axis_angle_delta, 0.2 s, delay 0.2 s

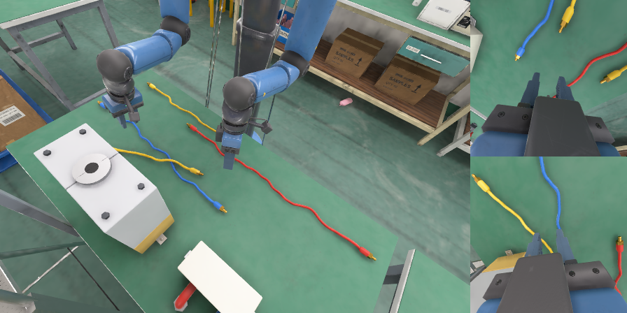R 472 -195 108, 1 -21 -98, -95 32 -8, 30. L 445 166 110, 21 6 -97, -92 -31 -22, 35. Base. Camera 767 294 663, -52 -18 -84, -45 89 8

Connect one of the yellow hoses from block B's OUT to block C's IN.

right position: 2.4 -4.2 -1.0; rotation: -0.73 0.25 0.64 11.9
left position: 1.2 -2.8 -1.1; rotation: -0.15 -0.12 0.98 35.8
base: 0.0 0.0 0.0
